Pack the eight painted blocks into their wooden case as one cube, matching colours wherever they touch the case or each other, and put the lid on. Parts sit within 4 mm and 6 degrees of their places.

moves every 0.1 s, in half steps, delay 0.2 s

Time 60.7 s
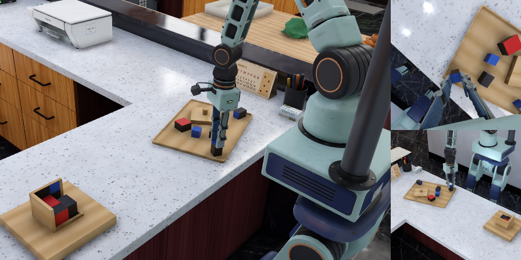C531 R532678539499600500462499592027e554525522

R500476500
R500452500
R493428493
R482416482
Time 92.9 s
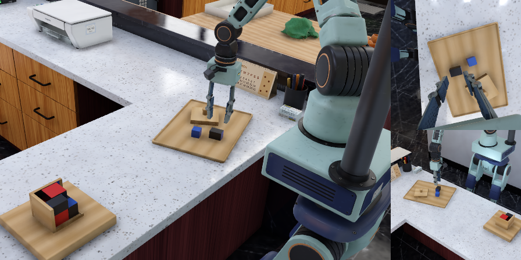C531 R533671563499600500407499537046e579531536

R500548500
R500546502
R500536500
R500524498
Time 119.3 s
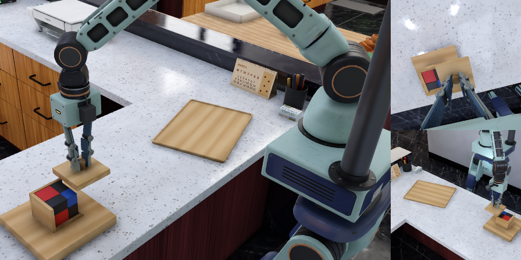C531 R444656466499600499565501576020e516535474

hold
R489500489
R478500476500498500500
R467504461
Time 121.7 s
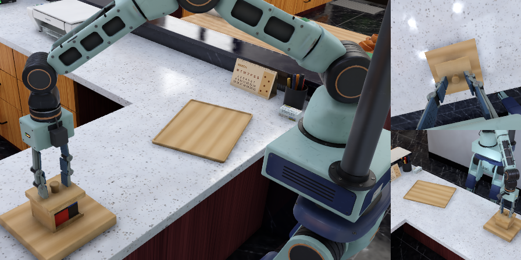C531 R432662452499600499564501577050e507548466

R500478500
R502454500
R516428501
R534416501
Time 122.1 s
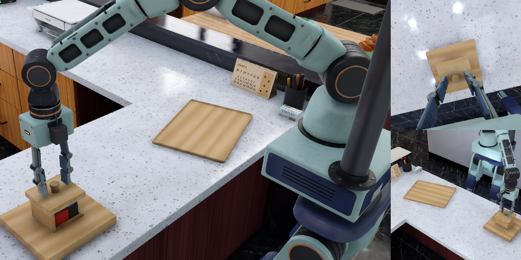C531 R432659452499600499564501577050e508547466

R556422501
R572438503
R564456504
R546470504
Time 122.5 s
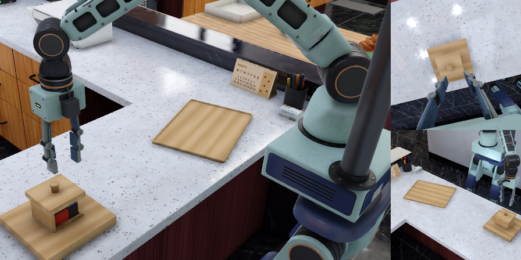C531 R442643452499600499564501577050e516533467

R522488500
hold
R500502500
hold
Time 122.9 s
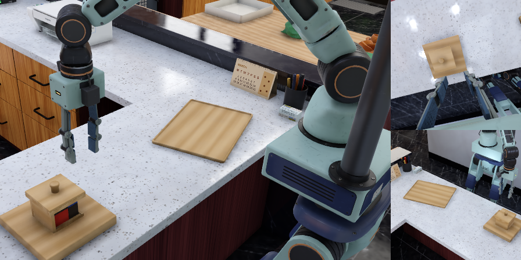C531 R450637453499600499564501577050e525523467

hold
hold
hold
hold
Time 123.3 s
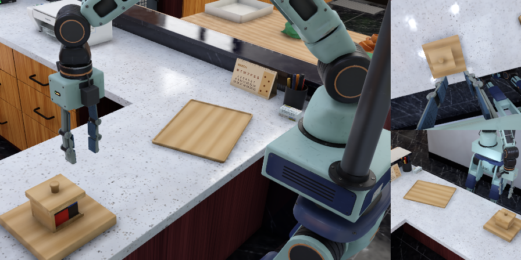C531 R450637453499600499564501577050e525523467

hold
hold
hold
hold
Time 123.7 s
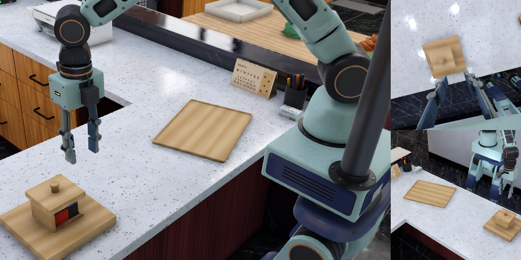C531 R450637453500600499564501577050e525523467

hold
hold
hold
hold
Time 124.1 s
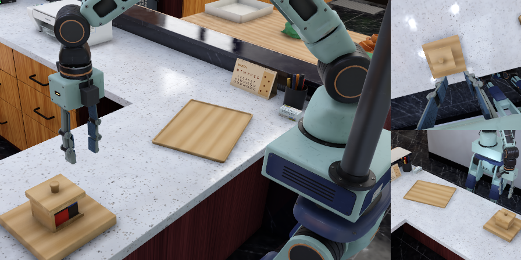C531 R450637453500600499564501577050e525523467

done
